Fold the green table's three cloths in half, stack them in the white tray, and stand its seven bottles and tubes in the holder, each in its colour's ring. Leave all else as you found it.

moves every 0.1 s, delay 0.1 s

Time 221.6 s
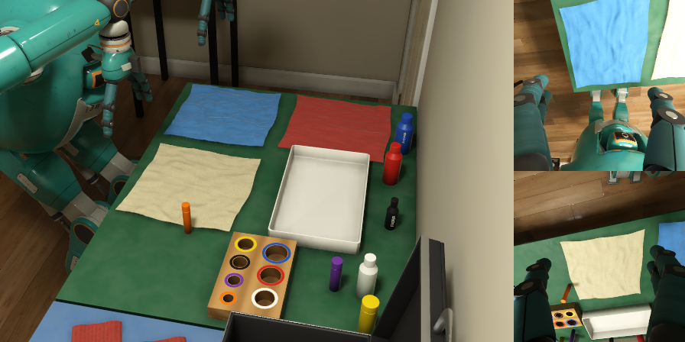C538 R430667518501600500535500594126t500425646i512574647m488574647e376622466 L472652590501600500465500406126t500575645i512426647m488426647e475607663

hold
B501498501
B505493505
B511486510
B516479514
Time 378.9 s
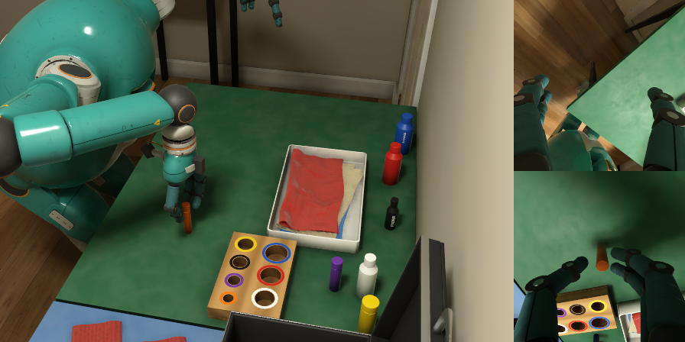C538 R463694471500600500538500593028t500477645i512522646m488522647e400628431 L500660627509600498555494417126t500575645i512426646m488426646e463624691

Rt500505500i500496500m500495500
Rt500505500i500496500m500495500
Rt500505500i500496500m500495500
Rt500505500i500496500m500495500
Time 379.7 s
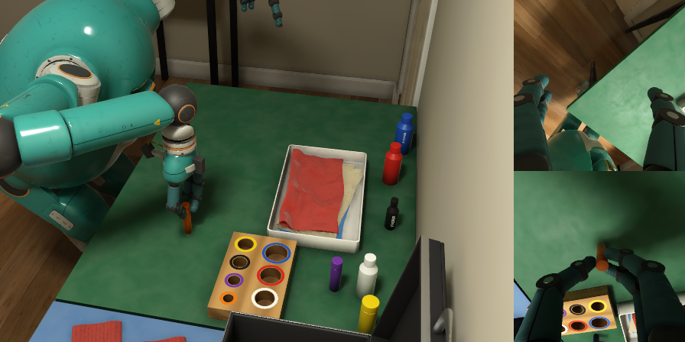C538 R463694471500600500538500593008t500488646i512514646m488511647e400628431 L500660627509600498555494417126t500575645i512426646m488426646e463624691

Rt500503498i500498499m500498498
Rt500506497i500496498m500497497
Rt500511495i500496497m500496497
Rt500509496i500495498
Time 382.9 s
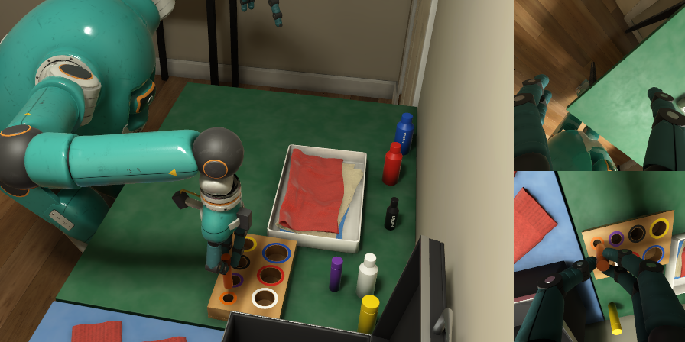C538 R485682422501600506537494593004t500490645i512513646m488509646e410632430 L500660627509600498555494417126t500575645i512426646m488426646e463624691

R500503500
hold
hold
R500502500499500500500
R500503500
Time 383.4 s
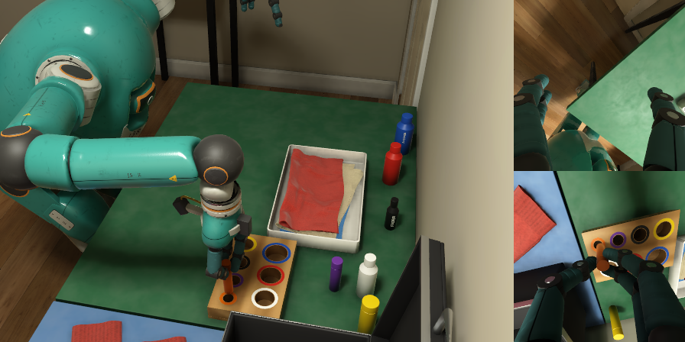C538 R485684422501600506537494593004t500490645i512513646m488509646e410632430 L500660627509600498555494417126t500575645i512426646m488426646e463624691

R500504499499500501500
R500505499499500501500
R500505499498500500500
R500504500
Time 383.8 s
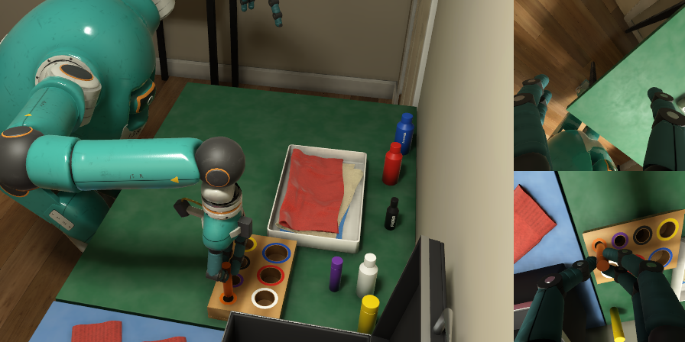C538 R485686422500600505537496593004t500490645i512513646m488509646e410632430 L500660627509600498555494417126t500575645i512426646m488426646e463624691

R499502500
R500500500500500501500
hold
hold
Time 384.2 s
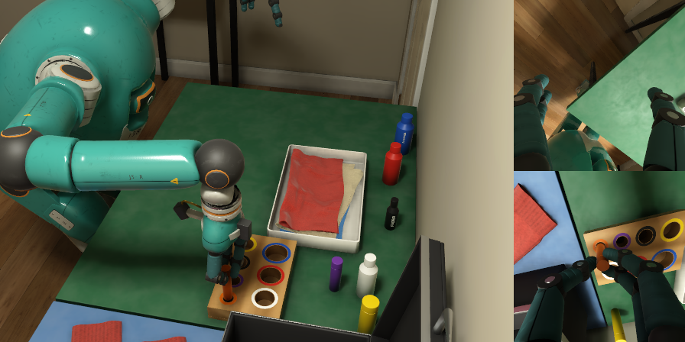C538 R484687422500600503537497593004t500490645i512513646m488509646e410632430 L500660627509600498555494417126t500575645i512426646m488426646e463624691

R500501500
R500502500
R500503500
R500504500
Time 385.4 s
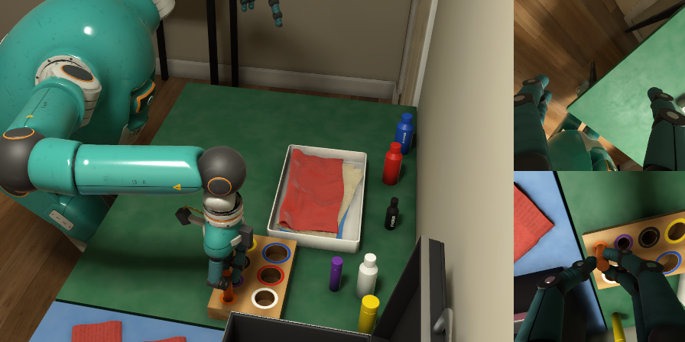C538 R485690422500600503537497593004t500490645i512513646m488509646e410633430 L500660627509600498555494417126t500575645i512426646m488426646e463624691

hold
R500502500
R500505500
R500506500
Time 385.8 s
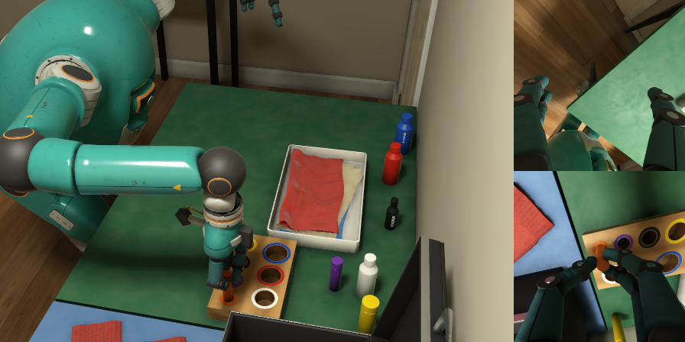C538 R485690422500600503537497593004t500490645i512513646m488509647e410633430 L500660627509600498555494417126t500575645i512426646m488426646e463624691

R501506500
R501505500
R500504500
hold
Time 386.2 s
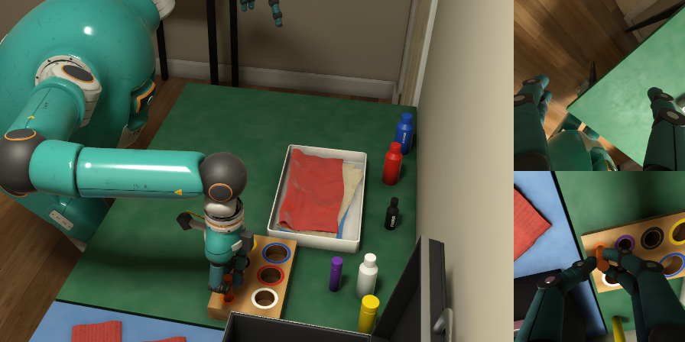C538 R485693422500600503537497593004t500490645i512513646m488509647e410633430 L500660627509600498555494417126t500575645i512426646m488426646e463624691

R500502500
R500502500
hold
Ri500493497
Rt500506498m500497499
Rt500505498i500494498
Rt500502500i500498500m500499500
Rt500499500i500501500m500501500
Rt500498500i500503500m500503500
Rt500496500i500504500m500504500
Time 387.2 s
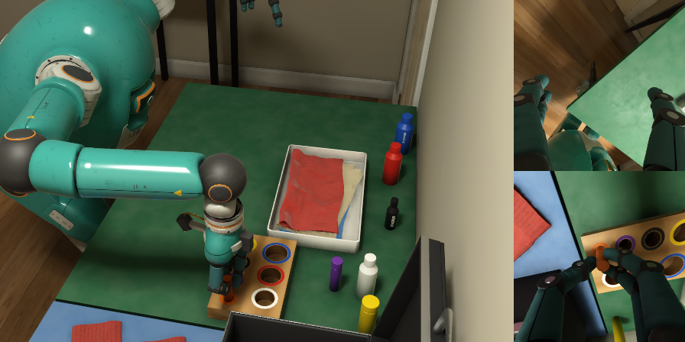C538 R485693422500600503537497593005t500489645i512513646m488509647e410633430 L500660627509600498555494417126t500575645i512426646m488426646e463624691

Rt500496500i500505500m500505500
Rt500489500i500511500m500514500
Rt500490500i500508500m500511500
Ri500505500
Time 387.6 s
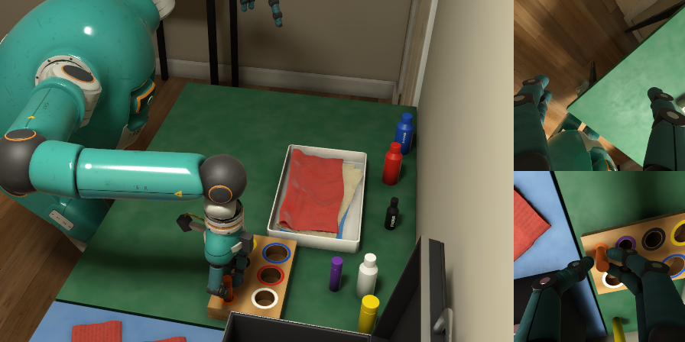C538 R485694422500600503537497593020t500482645i512520646m488517646e410633429 L500660627509600498555494417126t500575645i512426646m488426646e463624691

hold
hold
hold
R500494500
R500489500
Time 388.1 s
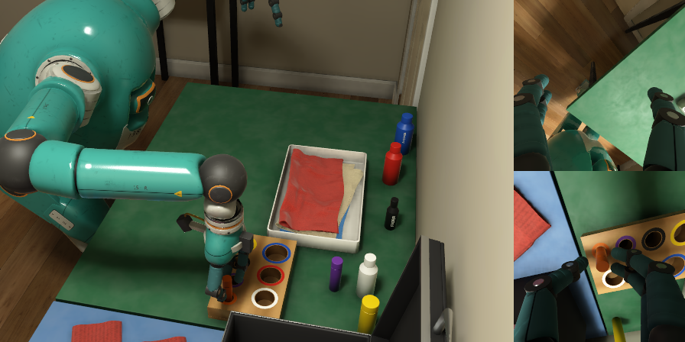C538 R485694422500600503537497593030t500477645i512523646m488523646e410633429 L500660627509600498555494417126t500575645i512426646m488426646e463624691

R499485500
R500484500
R500485500
R500488500
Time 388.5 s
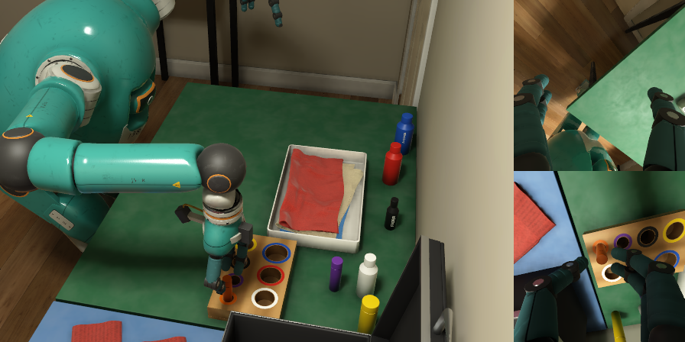C538 R485688422500600503537497593030t500476645i512523646m488523646e410633430 L500660627509600498555494417126t500575645i512426646m488426646e463624691

R500493500
R500497500
hold
hold
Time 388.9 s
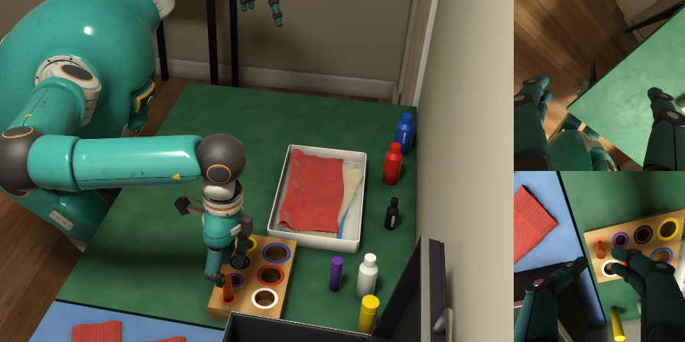C538 R485684422500600503537497593030t500476645i512523646m488523646e410632430 L500660627509600498555494417126t500575645i512426646m488426646e463624691

R510496503499501499500t500495500i500504500m500505500
R520493505498503498500t500494500i500505500
R527491507498503497500m500505500
R530491508498503497500
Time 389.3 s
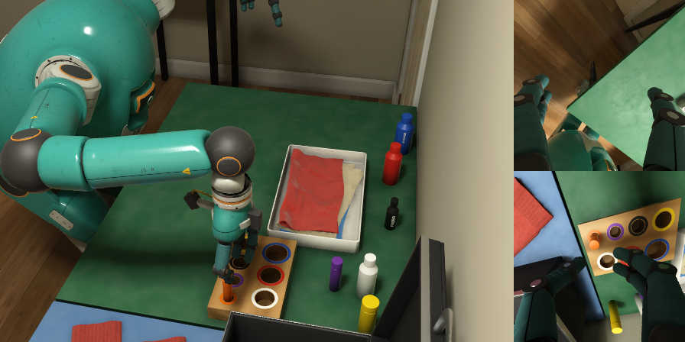C538 R490682423502600502539498592038t500472645i512527646m488527647e414633430 L500660627509600498555494417126t500575645i512426646m488426646e463624691

R533493509498504497500
R536495510497504496500
R537496510497504496500e530502508
R537498510497504496500
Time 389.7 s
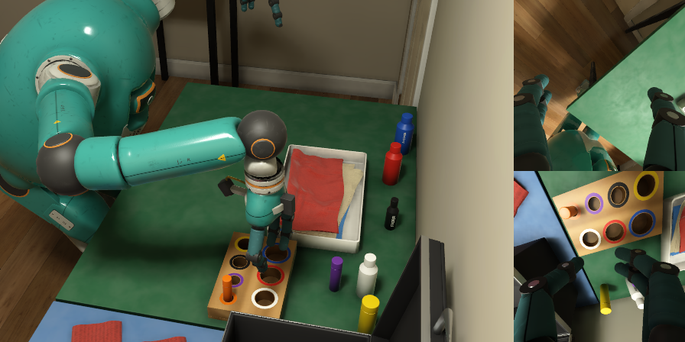C538 R505680427507600498544499590041t500471645i512528646m488528647e426636432 L500660627509600498555494417126t500575645i512426646m488426646e463624691

R537501510497504496500
R536505509498504497500
R534506509498504497500
R532508509497503497500
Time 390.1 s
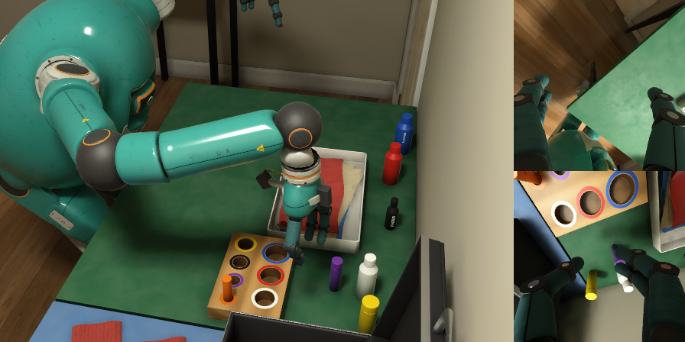C538 R521680432511599495549499587041t500471645i512528646m488528647e439638436 L500660627509600498555494417126t500575645i512426646m488426646e463624691

R528508508497503497500
R524508506498503497500
R514505503
hold
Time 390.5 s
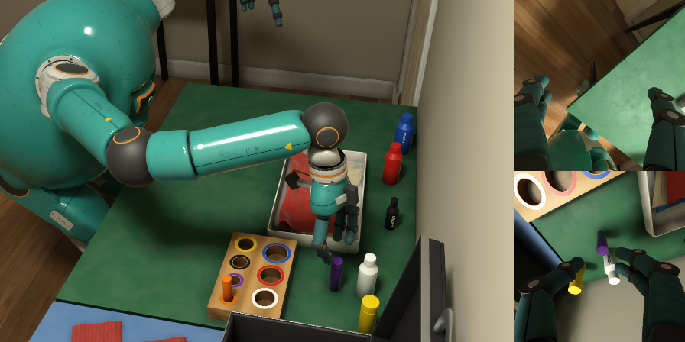C538 R532684435514599491553500585041t500471645i512528646m488528647e449640442 L500660627509600498555494417126t500575645i512426646m488426646e463624691

hold
hold
R500503500
R500507500
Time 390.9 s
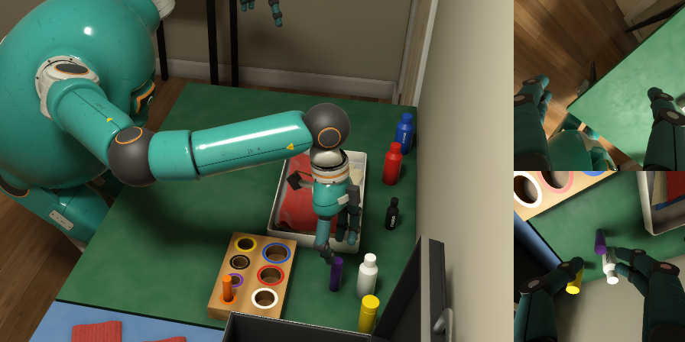C538 R532684435515598491553500585041t500471645i512528646m488528647e450641442 L500660627509600498555494417126t500575645i512426646m488426646e463624691

R500509500
R499510499
R499511499
R500511500
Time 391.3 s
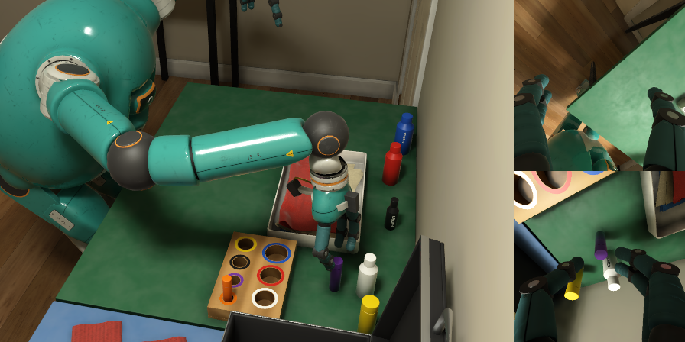C538 R532688435515598491553500585041t500471645i512528646m488528647e449642442 L500660627509600498555494417126t500575645i512426646m488426646e463624691

R500510500
R500510500
R500509500
R500508500
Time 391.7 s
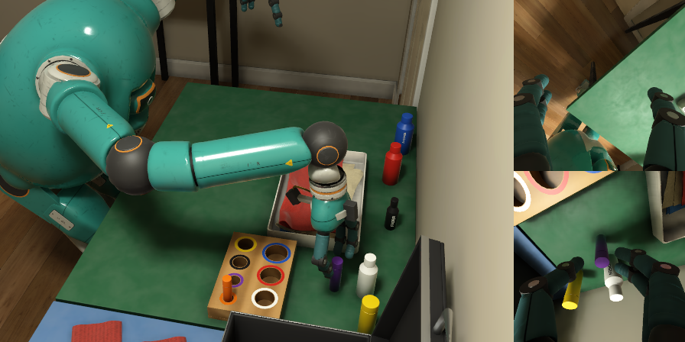C538 R532693435515598491553500585041t500471645i512528646m488528647e449644441 L500660627509600498555494417126t500575645i512426646m488426646e463624691

R500505500
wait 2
Rt500504500i500497500m500496500
Ri500496500m500495500
Rt500504500
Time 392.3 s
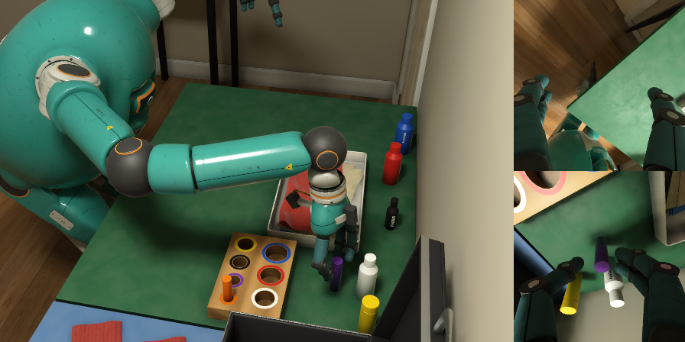C538 R532694435515598491553500585040t500471645i512528646m488528647e448645441 L500660627509600498555494417126t500575645i512426646m488426646e463624691

Rt500504500i500496500m500495500
Rt500504500i500496500m500495500
Rt500504500i500496500m500495500
Rt500504500i500496500m500495500
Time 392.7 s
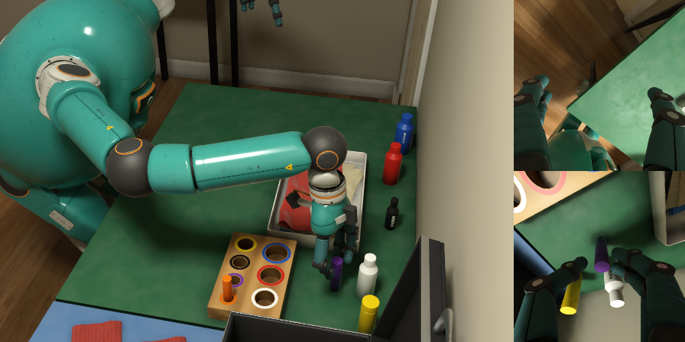C538 R532694435515598491553500585029t500476645i512523646m488522647e448645441 L500660627509600498555494417126t500575645i512426646m488426646e463624691

Rt500504500i500496500m500495500
Rt500504500i500496500m500495500
Rt500504500i500496500m500495500
Rt500504500i500496500m500495500
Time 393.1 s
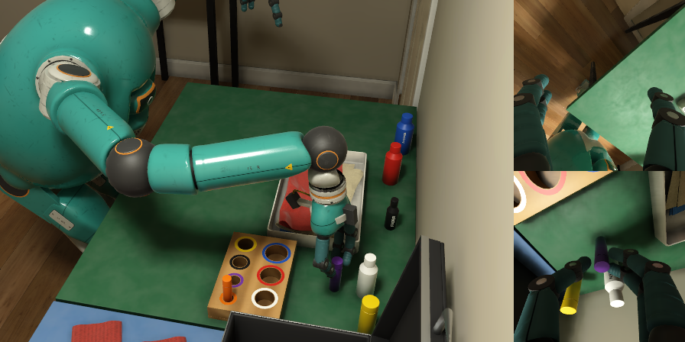C538 R532694435515598491553500585020t500481645i512519646m488516647e448645441 L500660627509600498555494417126t500575645i512426646m488426646e463624691

Rt500504500i500496500m500495500
Rt500502501i500496501m500499500
Rt500499500i500496500
Ri500498500
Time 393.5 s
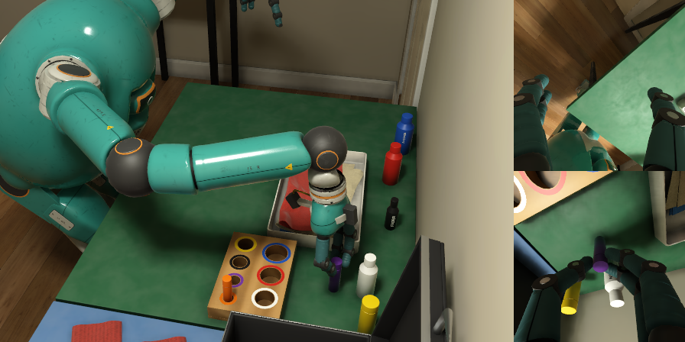C538 R532694435515598491553500585013t500484646i512515646m488513647e448645441 L500660627509600498555494417126t500575645i512426646m488426646e463624691

Rt500504498m500495498
Rt500509497i500497498m500494498
hold
Rt500507498
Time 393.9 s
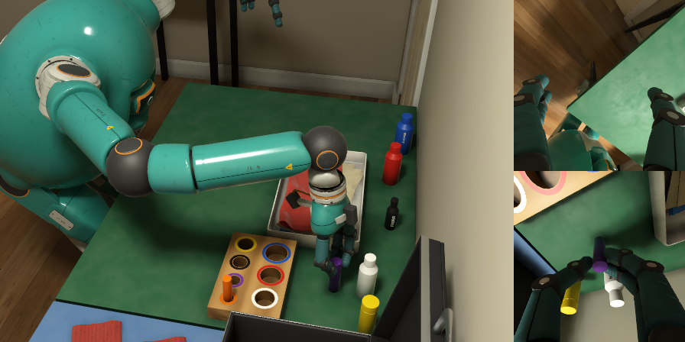C538 R532694435515598491553500585012t500484645i512514647m488512647e448645441 L500660627509600498555494417126t500575645i512426646m488426646e463624691

Rm500494498
Rt500505498
Ri500496499
hold
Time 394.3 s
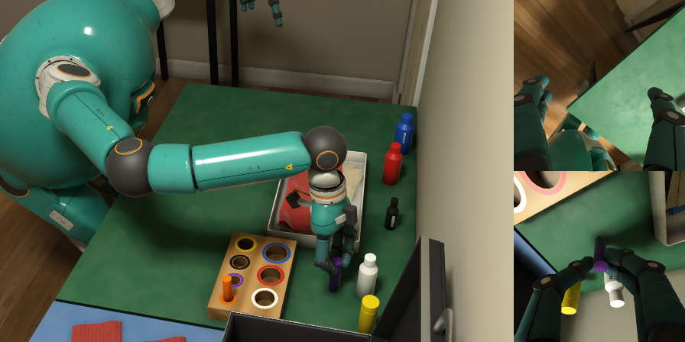C538 R532694435515598491553500585011t500485645i512514646m488513647e448645441 L500660627509600498555494417126t500575645i512426646m488426646e463624691

R500498500
R500491500
R499484500
R497480501500501499500t500506498i500495498e499489499
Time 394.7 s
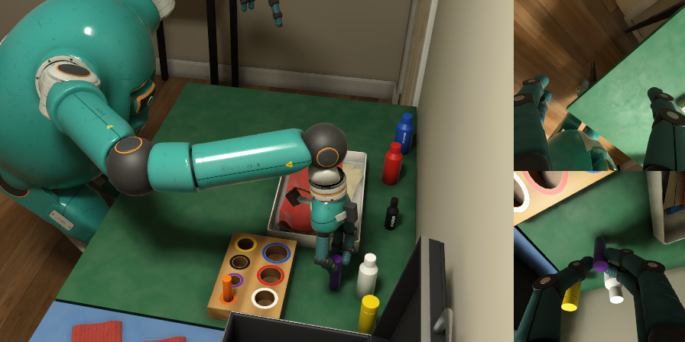C538 R532692435515598491553500585012t500485645i512514646m488512647e449644441 L500660627509600498555494417126t500575645i512426646m488426646e463624691

R494480501500503500500e496488500
R488481500500505500500
R481484500501507500500
R474486499501508500500
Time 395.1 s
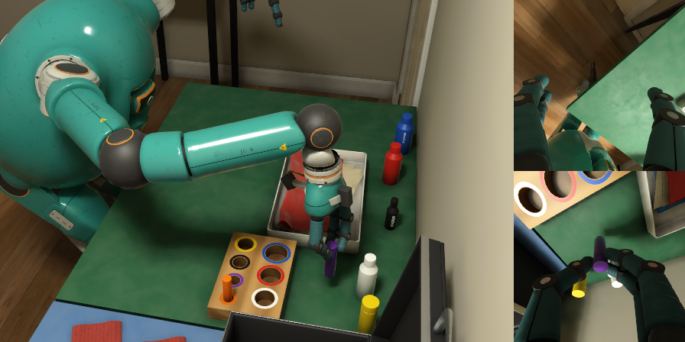C538 R528683435515598490557500582011t500485645i512514646m488512647e447640440 L500660627509600498555494417126t500575645i512426646m488426646e463624691

R470490499500508501500
R468495499500508501500
R469499499501509500500
R468500499501509500500
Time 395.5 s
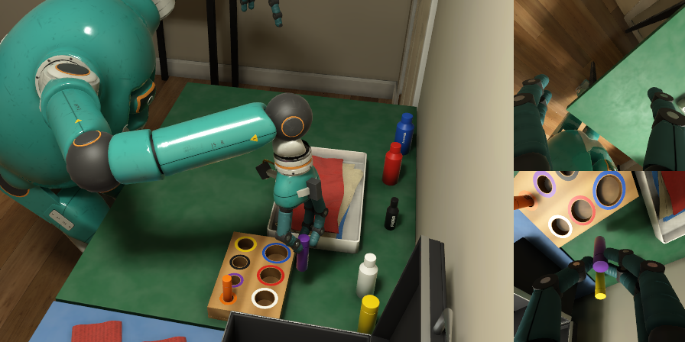C538 R515680434513598488567500574011t500485645i512514646m488512647e436638435 L500660627509600498555494417126t500575645i512426646m488426646e463624691

R468500499501508501500
R468500499500508501500
R469501499500508501500
R471501499501508501500
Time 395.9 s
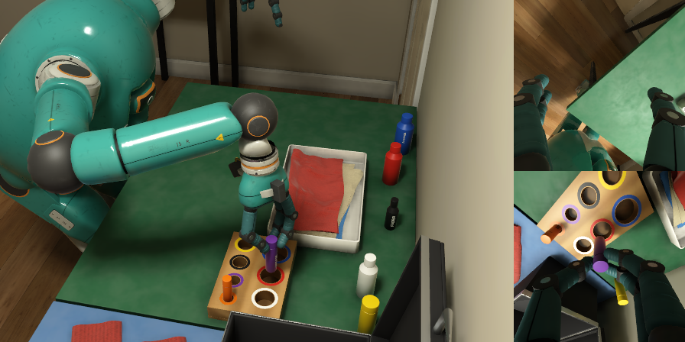C538 R502680434512598487576499565011t500485645i512514646m488512647e423635431 L500660627509600498555494417126t500575645i512426646m488426646e463624691

R474501500501508500500
R477503499500506500500
R481505499500505500500
R484511499
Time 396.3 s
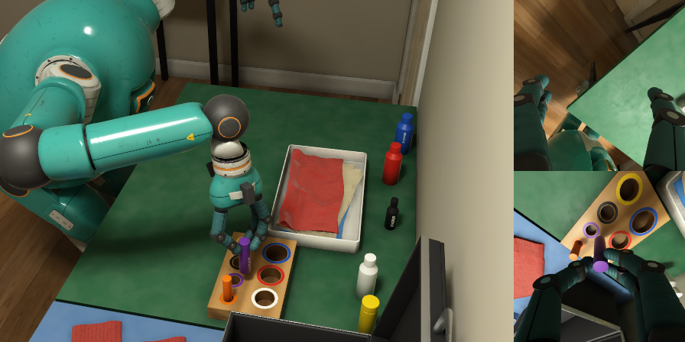C538 R491681433510599486582499557011t500485645i512514646m488512647e412632430 L500660627509600498555494417126t500575645i512426646m488426646e463624691

R488514500501502501500
R493510500
hold
hold
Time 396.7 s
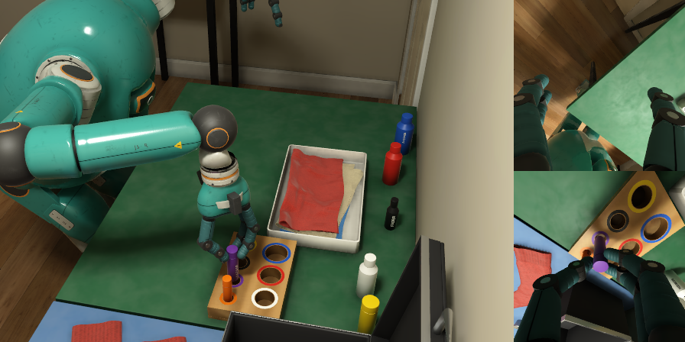C538 R487685433509599487584499555011t500485645i512514646m488512647e407630430 L500660627509600498555494417126t500575645i512426646m488426646e463624691

hold
R500501500499500500500
R501502500
R501503500499500500500
R501503501499500500500
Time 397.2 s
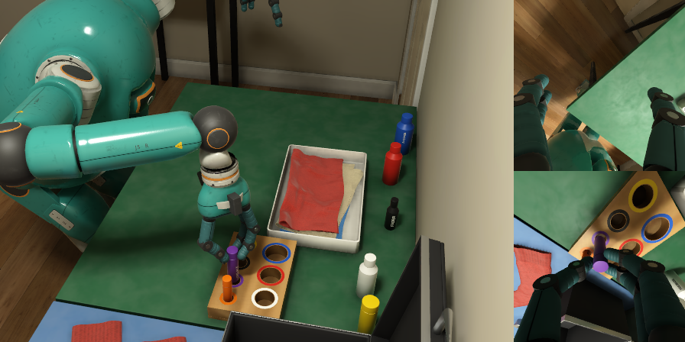C538 R487685433509599486584500555011t500485645i512514646m488512647e407631430 L500660627509600498555494417126t500575645i512426646m488426646e463624691

R500502501499500500500
hold
hold
hold
R500502500
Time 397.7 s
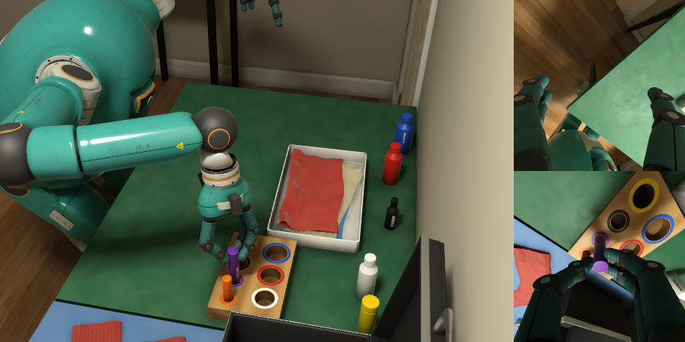C538 R487686433509598485584500555011t500485645i512514646m488512647e407631430 L500660627509600498555494417126t500575645i512426646m488426646e463624691

R500503500
R500503500
R500503500
R500504500
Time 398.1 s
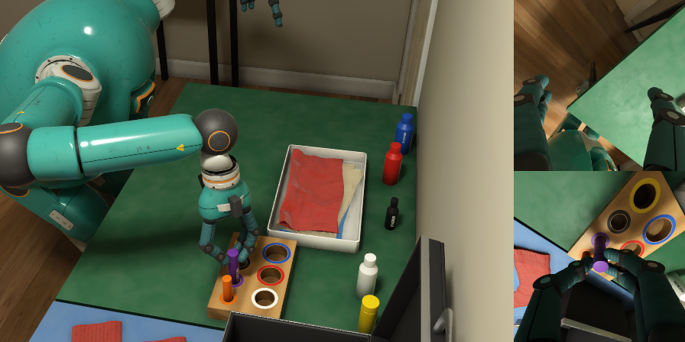C538 R487687433509598485584500555011t500485645i512514646m488512647e407631430 L500660627509600498555494417126t500575645i512426646m488426646e463624691

hold
hold
hold
R500503500
R500506500
